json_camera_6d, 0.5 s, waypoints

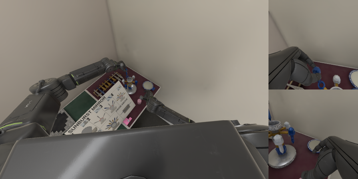R 72 42 726, -49 14 86, 51 -75 41, 34, tips 13 7 105, 13 71 106, 6 37 62, -8 33 55, -18 33 50. L -69 -159 717, 48 42 77, 0 87 -48, 6, tips 14 -27 104, 13 -54 105, 5 -38 54, -8 -36 48, -18 -35 44. Base. Head -5 61. Camera 781, 0 -48 -88
{"right": {"position": [0.072, 0.042, 0.726], "rotation": [-0.705, -0.644, -0.296, 0.513, -0.752, 0.414], "gripper": 0.034, "thumb": [0.013, 0.007, 0.105], "index": [0.013, 0.071, 0.106], "middle": [0.006, 0.037, 0.062], "ring": [-0.008, 0.033, 0.055], "little": [-0.018, 0.033, 0.050]}, "left": {"position": [-0.069, -0.159, 0.717], "rotation": [0.876, -0.236, -0.422, 0.002, 0.875, -0.485], "gripper": 0.006, "thumb": [0.014, -0.027, 0.104], "index": [0.013, -0.054, 0.105], "middle": [0.005, -0.038, 0.054], "ring": [-0.008, -0.036, 0.048], "little": [-0.018, -0.035, 0.044]}, "base": [0.000, 0.000, 0.000], "head": [-0.086, 1.064]}

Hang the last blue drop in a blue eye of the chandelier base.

{"right": {"position": [0.075, 0.098, 0.751], "rotation": [-0.707, -0.643, -0.294, 0.512, -0.752, 0.415], "gripper": 0.034, "thumb": [0.013, 0.007, 0.105], "index": [0.013, 0.071, 0.106], "middle": [0.006, 0.037, 0.061], "ring": [-0.008, 0.033, 0.055], "little": [-0.018, 0.033, 0.049]}, "left": {"position": [-0.065, -0.156, 0.724], "rotation": [0.875, -0.224, -0.428, -0.012, 0.876, -0.482], "gripper": 0.000, "thumb": [0.014, -0.031, 0.103], "index": [0.013, -0.050, 0.104], "middle": [0.005, -0.037, 0.055], "ring": [-0.008, -0.036, 0.049], "little": [-0.018, -0.034, 0.044]}, "base": [0.000, 0.000, 0.000], "head": [-0.086, 1.063]}
